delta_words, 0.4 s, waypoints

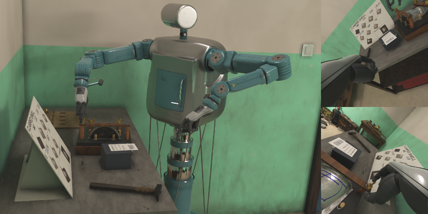R -318 540 1752, 0 100 0, 2 0 -100, 23, tips 15 21 124, 16 73 126, 6 44 74. L 164 547 1600, 0 100 0, 87 0 49, 0, tips 33 -78 95, 29 -110 121, 5 -40 64. Base. Camera 1535, 2 26 97, 100 -6 0

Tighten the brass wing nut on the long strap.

R right 1 down 1 near 6 tipaway 0 open 1t500500500i499500500m500500500 L right 0t500500500i500500500m500500500 B500500500
